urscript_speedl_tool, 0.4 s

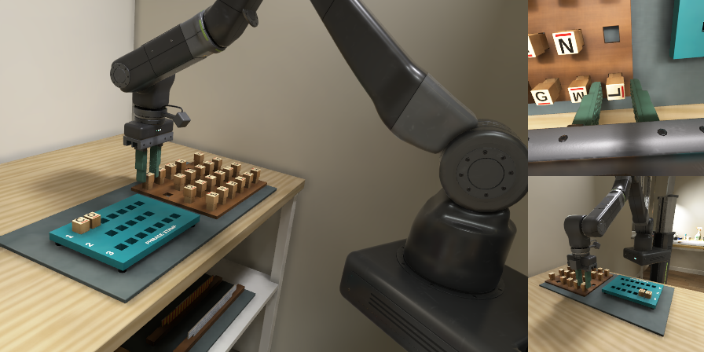R -215 354 897, 0 100 0, -42 0 -91, 33. Base. Camera 403, 5 34 94, 99 -13 0

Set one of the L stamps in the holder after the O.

speedl(in_tool([0.001, 0.001, 0.006, 0.00, 0.01, 0.00]), a=5)
rq_move(255)
set_base([0.000, 0.000, 0.000])
